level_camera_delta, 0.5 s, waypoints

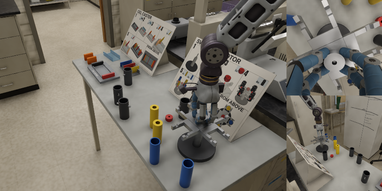R 201 524 603, 1 100 0, -11 0 99, 17, tips 19 -16 146, 18 17 146, -18 16 146, -18 -16 146. Base. Camera 680, 0 58 81, 100 0 0

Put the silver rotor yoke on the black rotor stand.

R500517500500500500485t499512495i501480492m501483493r501516493 B500500500
